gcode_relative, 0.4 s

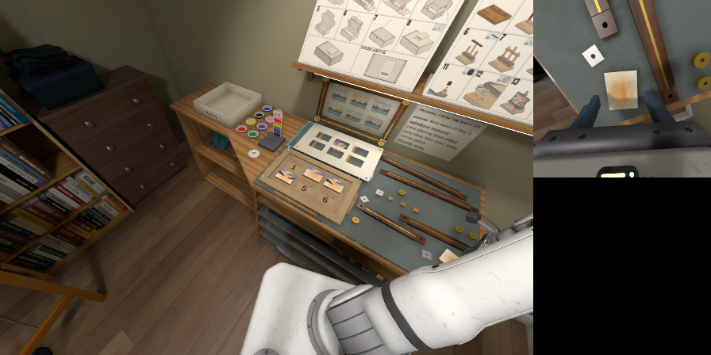R 356 -374 878, 0 0 -100, 80 -60 0, 72. Base. Camera -4 172 1526, 59 19 -78, 30 -95 0

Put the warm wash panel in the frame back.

G91 G1 X-0.4 Y-0.2 Z-3.3
